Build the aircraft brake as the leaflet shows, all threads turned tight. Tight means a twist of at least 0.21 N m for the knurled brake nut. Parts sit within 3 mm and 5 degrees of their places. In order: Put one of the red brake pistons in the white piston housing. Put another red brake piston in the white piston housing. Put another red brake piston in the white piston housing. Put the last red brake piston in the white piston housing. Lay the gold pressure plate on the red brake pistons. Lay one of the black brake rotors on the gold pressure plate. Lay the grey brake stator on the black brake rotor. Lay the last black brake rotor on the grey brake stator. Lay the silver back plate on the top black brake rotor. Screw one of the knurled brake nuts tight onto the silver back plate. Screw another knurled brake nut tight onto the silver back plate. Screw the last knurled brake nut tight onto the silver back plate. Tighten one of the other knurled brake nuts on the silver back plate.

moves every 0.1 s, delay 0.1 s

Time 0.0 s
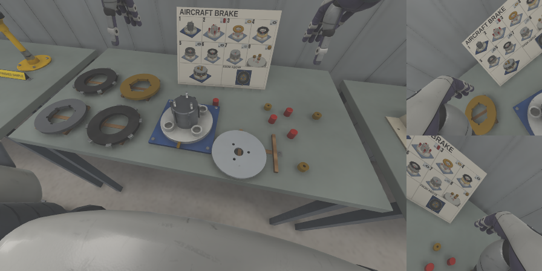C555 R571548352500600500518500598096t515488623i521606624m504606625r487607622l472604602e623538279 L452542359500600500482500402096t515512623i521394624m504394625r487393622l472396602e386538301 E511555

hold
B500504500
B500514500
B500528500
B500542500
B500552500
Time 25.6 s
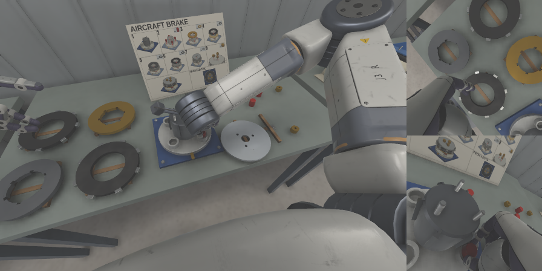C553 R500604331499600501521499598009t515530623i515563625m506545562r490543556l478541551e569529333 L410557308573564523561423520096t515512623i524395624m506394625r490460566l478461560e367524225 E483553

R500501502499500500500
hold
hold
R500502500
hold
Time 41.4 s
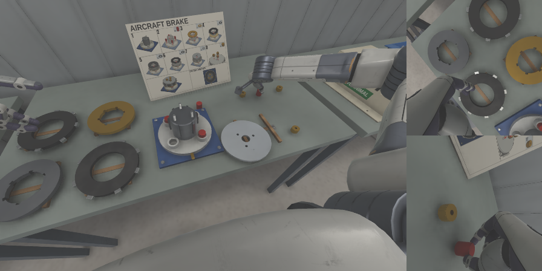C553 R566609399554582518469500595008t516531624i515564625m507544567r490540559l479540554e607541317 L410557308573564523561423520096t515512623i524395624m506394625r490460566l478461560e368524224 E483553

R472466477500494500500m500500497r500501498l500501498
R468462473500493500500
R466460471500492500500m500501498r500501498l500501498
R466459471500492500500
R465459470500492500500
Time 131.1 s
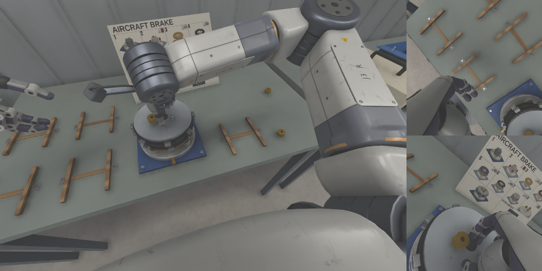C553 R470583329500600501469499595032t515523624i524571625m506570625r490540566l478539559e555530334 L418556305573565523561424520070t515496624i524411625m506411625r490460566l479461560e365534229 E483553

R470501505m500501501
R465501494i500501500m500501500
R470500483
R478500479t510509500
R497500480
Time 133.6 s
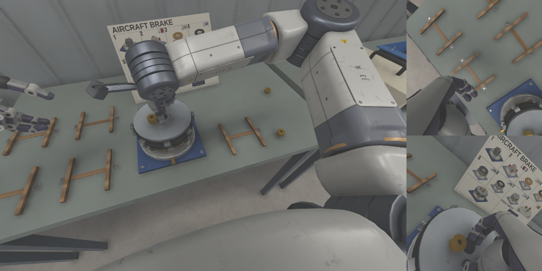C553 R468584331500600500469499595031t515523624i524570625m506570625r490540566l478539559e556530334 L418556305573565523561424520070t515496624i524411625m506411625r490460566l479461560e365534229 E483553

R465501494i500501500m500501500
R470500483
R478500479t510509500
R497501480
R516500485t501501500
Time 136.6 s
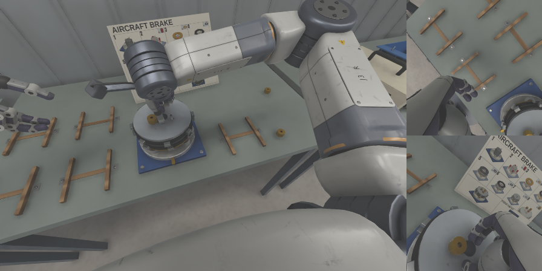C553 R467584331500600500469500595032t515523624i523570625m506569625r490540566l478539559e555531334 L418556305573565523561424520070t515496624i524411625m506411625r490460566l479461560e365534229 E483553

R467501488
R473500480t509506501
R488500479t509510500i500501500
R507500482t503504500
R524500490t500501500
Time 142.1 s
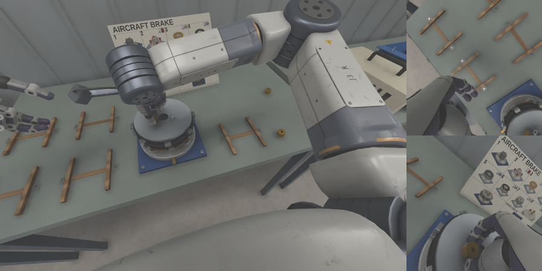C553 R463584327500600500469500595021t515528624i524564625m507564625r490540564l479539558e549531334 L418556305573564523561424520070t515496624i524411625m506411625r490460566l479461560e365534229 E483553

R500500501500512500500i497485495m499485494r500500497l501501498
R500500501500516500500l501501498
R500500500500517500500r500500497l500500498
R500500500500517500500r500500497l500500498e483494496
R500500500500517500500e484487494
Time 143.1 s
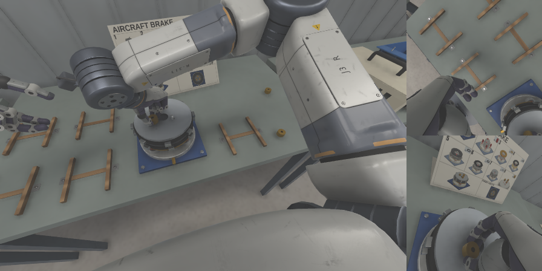C553 R463584327500600501519500598020t515529624i524564625m506564625r490541557l479541552e537522329 L418556305573565523561424520070t515496624i524411625m506411625r490460566l479461560e365534229 E483553

R500500500500516500500e486485490
R500500500500517500500r500502499l500501499
R500500500500517500500e486489491
R500500500500516500500e487488490
R500500500500516500500
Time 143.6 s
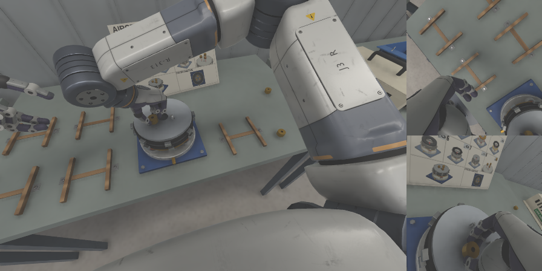C553 R463584327500600501546500589020t515529624i523564625m506564625r490543556l478542551e530517325 L418556305573565523561424520070t515496624i524411625m506411625r490460566l479461560e366534229 E483553

R500500500500517500500e488493492
R500500501499517500500
R500500500500517500500e490505499
R500500500500517500500e492516505
R500500500500517500500e493521507
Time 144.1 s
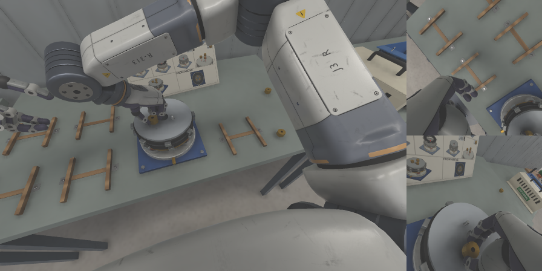C553 R463584327500600501569500572020t515529624i524564625m506564625r490543556l478542551e524515322 L418556305573564523561424520070t515496624i524411625m506411625r490460566l479461560e366534229 E483553

R500500500500516500500e494522507
R501500500500516500500
R501500499500517500500
R501500499499518500500
R501500499499516500500t511530489m499484493e494499497
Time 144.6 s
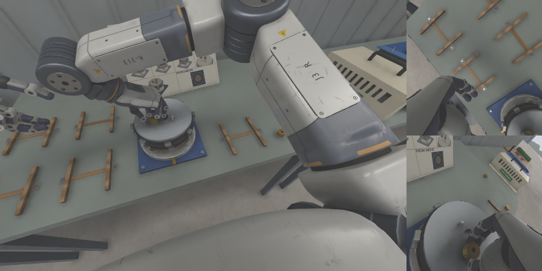C553 R463584328500600501586499551020t509529623i524563625m506565626r490543556l478542551e521523324 L418556305573564523561424520070t515496624i524411625m506411625r490460566l479461560e366534229 E483553

R501500499500511500500
hold
Rt513529489i497485495
hold
Rt514530488i497485494
R500499500t508516496i498492498m500492497
Rt499500500i500499500m500499500
R500495500t499498500i500502500m500502500
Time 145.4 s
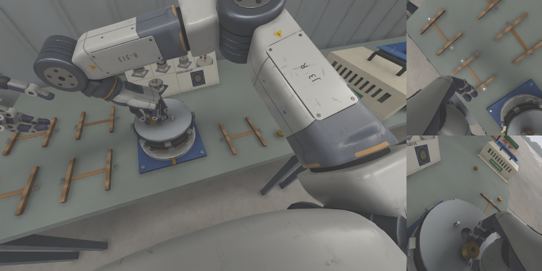C553 R463584327500600501592499540019t509529624i524563625m506564625r490543556l478542551e519522323 L418556305573564523561424520070t515496624i524411625m506411625r490460566l479461560e366534229 E483553

R500490500t500496500i500504500m500504500e501491496
R506484504500499500500t502491500i500510500m500510500r500499502l500499501e508485497
R517482510500496500500t505484500i500516500m500515500r500497504l501497503e519476497
R530482519500492500500t505489501i500512500m500511500r500499505l500499504e533467497
R542486526500489500500r500499503l501498504e542460493
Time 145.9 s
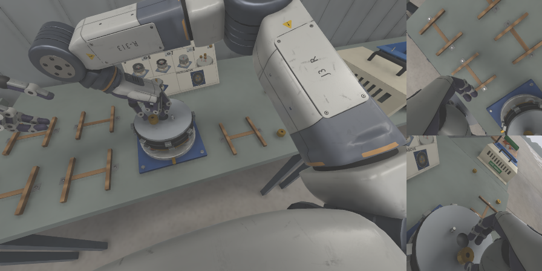C553 R466579329500600501591499542039t510519624i524573626m506574626r490542558l478541552e522517322 L418556305573564523561423520070t515496624i524411625m506411625r490460566l479461560e366534229 E483553

R548490531500487500500t502500501m501501500r500501504l501499506e549465494
R550494532500486500500t502501500e554478499
R550496532499486500500r500501503e557491504
R550498533500487500500r500500502e557499504
R550499533500487499500l500500501e557502502
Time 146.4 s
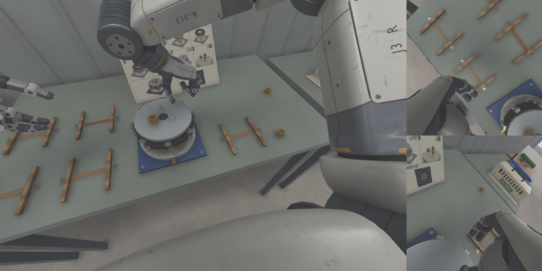C553 R488574344500600500580500560050t515514625i524580626m507580626r490542563l479539559e546504322 L418556305573564523561423520070t515496624i524411625m506411625r490460566l479461560e366534229 E483553

R551500532500487499500r500499501e557505499
R550500532500487500500e557507496
R550500532501487500500r500499501e558514495
R550500532501486500500e557518493
R550500532500486499500r500499501
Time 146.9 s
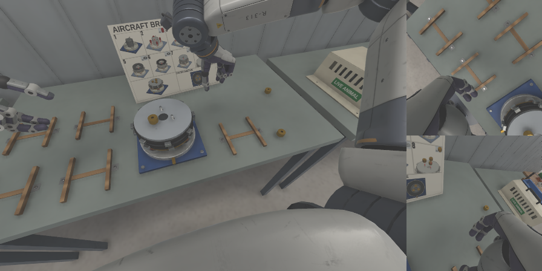C553 R512574360500600500565500576050t515514625i524580626m507580626r490541565l479539560e574507321 L418556305573564523561424520070t515496624i524411625m506411625r490460566l479461560e366534229 E483553

R550502532500487500500
R549504532501487500500
R550509532501487500500
R549514531501486500500
R547521530500487500500e535531487
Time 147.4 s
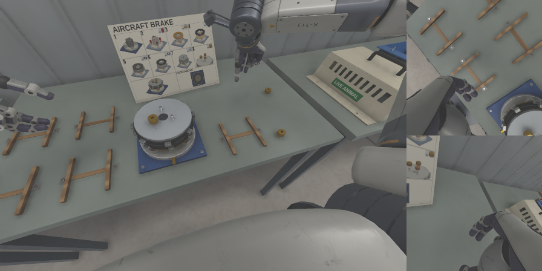C553 R536576376500600500545500589050t515514625i524580626m507580626r490540566l479539560e599517316 L418556305573564523561424520070t515496624i524411625m506411625r490460566l479461560e366534229 E483553

R544525529500487500500e530531488
R544528529500487499500
R544529528501487499500
R544530528501488500500
R543530528501488500500e515527492
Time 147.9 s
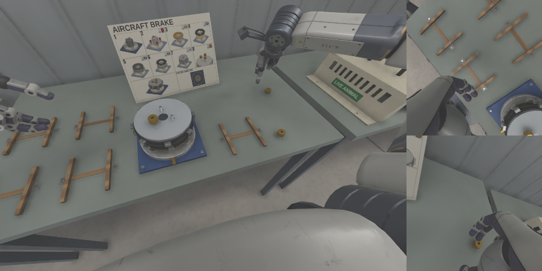C553 R558588391500600500524500597050t515514625i524580626m507580626r490540566l479539560e613531310 L418556305573564523561424520070t515496624i524411625m506411625r490460566l479461560e365534229 E483553

R541529527500488500500e510522495
R539527525500489500500e506516497
R530522519501491500500
R517518511501495500500
R506511504
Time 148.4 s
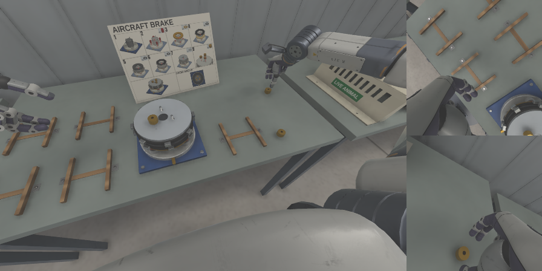C553 R577601403500600500506500600050t515514625i524580626m507580626r490540566l479539560e617540308 L418556305573565523561424520070t515496624i524411625m506411625r490460566l479461560e365534229 E483553

R501506501
hold
R500500500
hold
R500500500t500505500i500495500m500494500
R500504500
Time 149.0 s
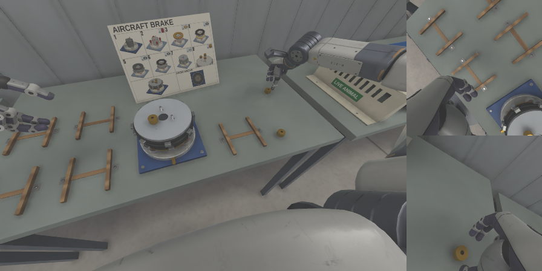C553 R579604404500600500504500600050t515514625i524580626m507579626r490540566l479539560e617541308 L418556305573564523561424520070t515496624i524411625m506411625r490460566l479461560e365534229 E483553

R499509501t500505500i500495500m500494500
R499516501500499500500t500504500i499494500m500494500
R499521501t500504500i500494500m500494500
R500520500t500504500i500494500m500494500
R500514500t500505500i500494500m500494500
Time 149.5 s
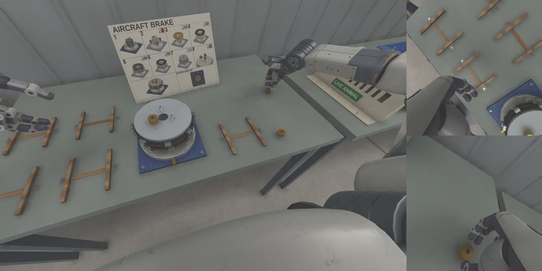C553 R579611405500600500503500600034t515521625i524570626m507569626r490540566l479539560e617543309 L418556305573565523561424520070t515496624i524411625m506411625r490460566l479461560e365534229 E483553

R500507500t500505500i500494500m500494500
Rt500505500i500494500m500494500
Rt500505500i500494500m500499500
Rt500502499i500498499m500498499
Rt500509498i499496499m500495498r500500499l500500499
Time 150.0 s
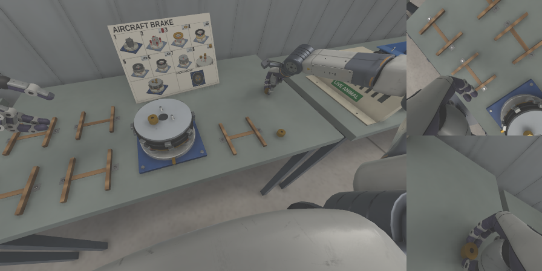C553 R579614405500600501503499600023t515525625i524563626m507564626r490540566l479539560e617544309 L418556305573564523561424520070t515496624i524411625m506411625r490460566l479461560e366534229 E483553

Rt501516495i498493497m499491496r500500497l501500497
Rm499492497
Ri499492498r500500497
Rr500500497l501500497
hold
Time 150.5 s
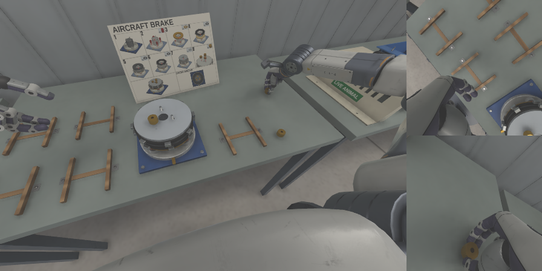C553 R579614405500600501503499600021t515527624i524563626m506563625r490540563l479539557e616544309 L418556305573564523561424520070t515496624i524411625m506411625r490460566l479461560e365534229 E483553

Rr500500497
R499497500r500500497l500500498
R497493498
R487488492500499500500
R473485482500497500500m500492497r499501498l500501498
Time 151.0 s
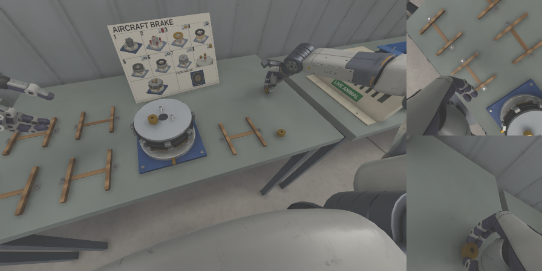C553 R578612404500600500503499600021t515527624i524563626m506563625r491540559l479539553e617544309 L418556305573565523561424520070t515496624i524411625m506411625r490460566l479461560e365534229 E483553

R461483473500496500500e503492495
R455482468500496500500t502517496i498491497m500491497e501490497
R452482466499496500500t502519495i498490496m500490496r500501499l500501499
R450482466499495500500t502521494i498489496r500502499
R451482466499495500500
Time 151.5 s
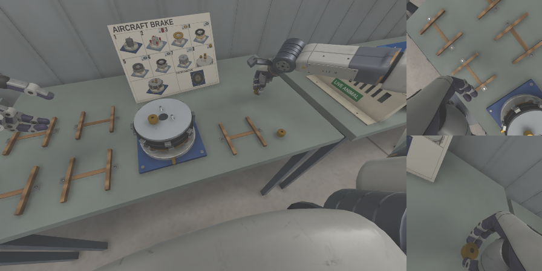C553 R558604390500600500497500600021t515527624i524562625m506562626r490541557l479540551e618540307 L418556305573564523561424520070t515496624i524411625m506411625r490460566l479461560e365534229 E483553

R451482466500495500500i498490497l500501499
R451482466500495501500t503521494r500501499
R450482466500495501500e484484512
R451482466499495500500
R450482466499495500500
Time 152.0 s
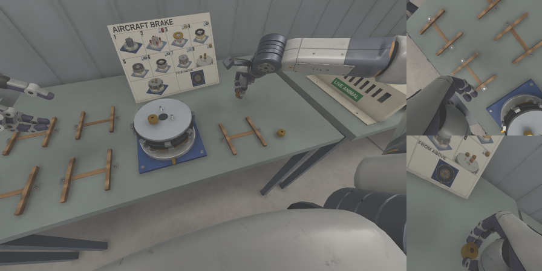C553 R534595373500600501489499599020t515527624i524563625m506562625r490543556l478542550e613535311 L418556305573565523561424520070t515496624i524411625m506411625r490460566l479461560e365534229 E483553

R451482466499495500500
R451482466500495500500
R451482466500495500500e466478517
R451482466500495500500e462477516
R451482466500495500500e460477514
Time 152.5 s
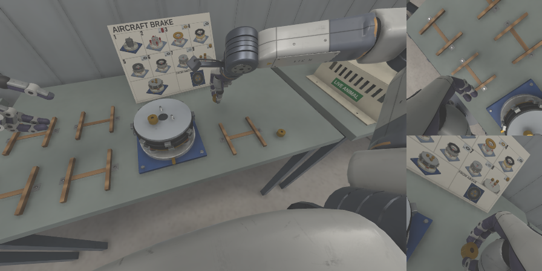C553 R511586356500600501480499598020t515527624i524563625m506562625r490543556l478542550e599526319 L418556305573565523561424520070t515496624i524411625m506411625r490460566l479461560e365534229 E483553

R451482466500495500500e457478513
R451481466500495500500e455478511
R452482467499496500500e453479508
R454485468499496500500e454481505
R458488471500496500500
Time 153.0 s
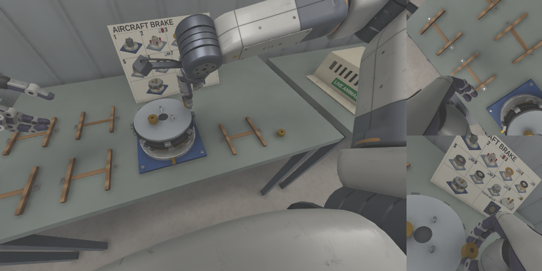C553 R487578339501600501473500596020t516527624i524563625m506562625r490543556l478542550e578515325 L418556305573565523561424520070t515496624i524411625m506411625r490460566l479461560e365534229 E483553

R469496478500496501500
R484506489
R496511497
R501507501
hold
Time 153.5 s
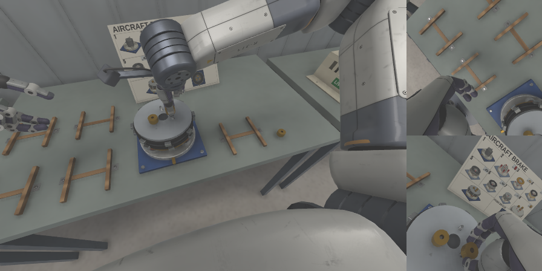C553 R477578332500600501469499595020t516527624i524563625m506562625r490543556l478542550e565512326 L418556305573565523561424520070t515496624i524411625m506411625r490460566l479461560e365534229 E483553

hold
hold
R500501500
R500503500t501521494
R500504500
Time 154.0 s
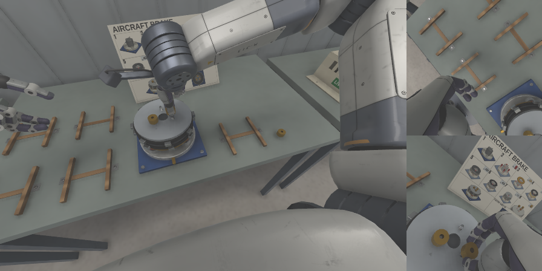C553 R477579332500600501469499595020t516527624i524563625m506562625r490543556l478542550e565512326 L418556305573564523561424520070t515496624i524411625m506411625r490460566l479461560e366534229 E483553

R500504500
R500504500
R500505500
R500505500
R500505500
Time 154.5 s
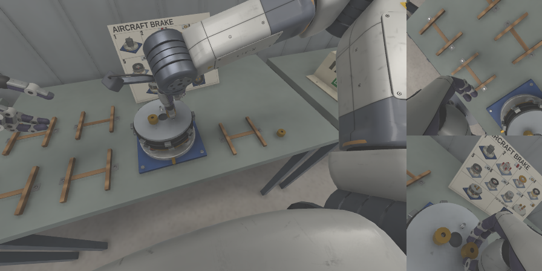C553 R477581332500600501469499595020t515527624i524563625m506562626r490543556l478542550e564513327 L418556305573564523561424520070t515496624i524411625m506411625r490460566l479461560e365534229 E483553

R500505500
R500505500
R500504500
hold
hold
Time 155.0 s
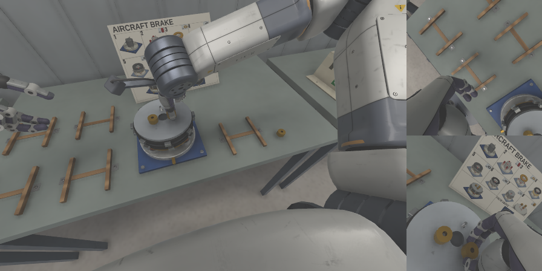C553 R477583332499600501469499595020t515527624i524563625m506562625r490543556l478542550e564514328 L418556305573565523561424520070t515496624i524411625m506411625r490460566l479461560e365534229 E483553

hold
Rt501510497i499495498m500495498
R498502499t500501500i500500501m500499500
R489502496t500498500i500502500m500502500
R481502492t500496500i500504500m500504500
R487501487t501495499i500508499m500508499r500499502l500499501
R503500485t501497500i500506500r500498506l500499503
R523499494t500499500i500504500m500504500r500499504l501498506
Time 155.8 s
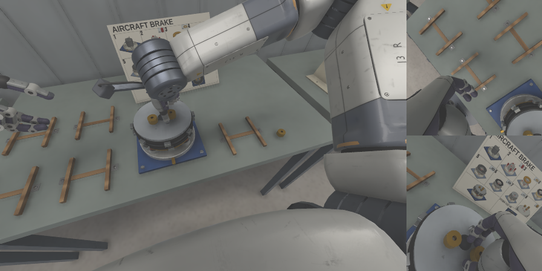C553 R472583329500600500469500595029t515523624i524567625m506567626r490543556l478541551e559514328 L418556305573565523561424520070t515496624i524411625m506411625r490460566l479461560e366534229 E483553

R534500505r500497504l501499504e533499495
R533501516t500501500m499492498r500499505e535501495
R523501520m499492498l500500502e525505497
R502500519i499493499m500498499
R484500515i500498499r500500502
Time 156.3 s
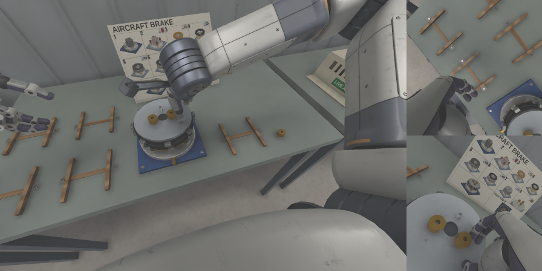C553 R483583332499600501469499595034t515522624i524572626m506571625r490540564l479540556e570515326 L418556305573565523561424520070t515496624i524411625m506411625r490460566l479461560e365534229 E483553

R469501505i500499500r500500501l500500502
R465501494i500501500
R470500484m500500501
R479500479t510509500l501500501
R497501480
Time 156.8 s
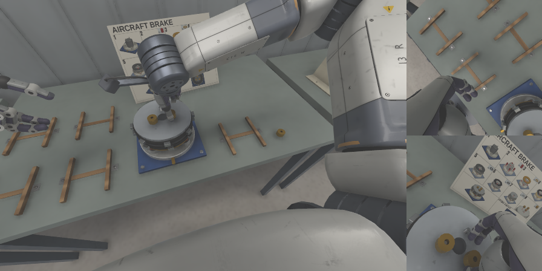C553 R472583333500600500469500595038t512518624i524571625m507571625r490540566l478540559e559515328 L418556305573565523561424520070t515496624i524411625m506411625r490460566l479461560e365534229 E483553

R516500485t501502500
R531499496
R536499506t499499500
R533501515
R522501519m499492497e526504497
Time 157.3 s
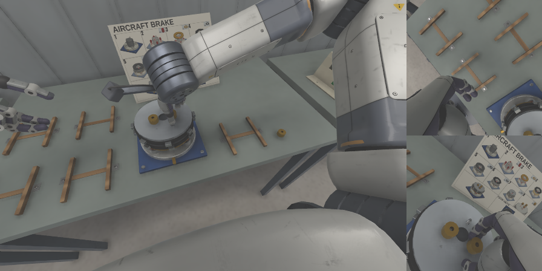C553 R479583329499600501469499595038t516523624i525576626m507577627r490540566l479539559e565514327 L418556305573564523561423520070t515496624i524411625m506411625r490460566l479461560e366534229 E483553

R502501519i499493499m499498499e504500499
R484500516i500498500e485499502
R469501505m500501500
R465501494m500501500
R470500483
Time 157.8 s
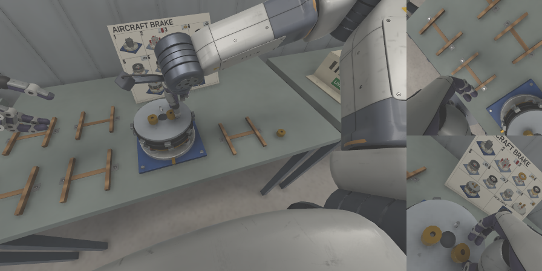C553 R478583336500600500469500595035t511520624i524570625m506570625r490540566l479539559e566515327 L418556305573565523561424520070t515496624i524411625m506411625r490460566l479461560e365534229 E483553

R478500479t510509500
R497501481t505507500
R516500485t501502500
R531499495
R536499505t499499500
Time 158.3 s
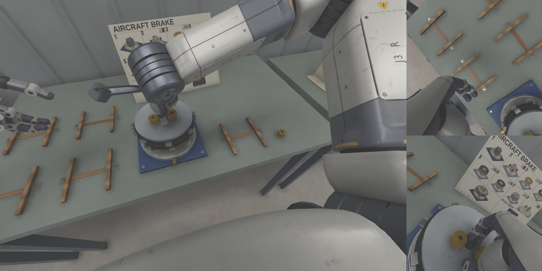C553 R473584328500600501469499595031t516524624i524570625m506571625r490540566l479539559e559514327 L418556305573564523561423520070t515496624i524411625m506411625r490460566l479461560e366534229 E483553

R532501515m499491499
R523502520m500491498
R503501519i498492499m500498500
R484500516i499498500
R469500505i499500500e468495503
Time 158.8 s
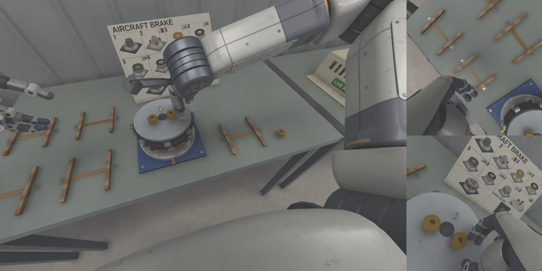C553 R483583334499600500469499595031t515523624i524570625m506569625r490540566l479539559e571516327 L418556305573565523561424520070t515496624i524411625m506411625r490460566l479461560e365534229 E483553

R464501495i500501500m500501500
R470500483
R478500479t511509500
R497501481
R516500485t501502500
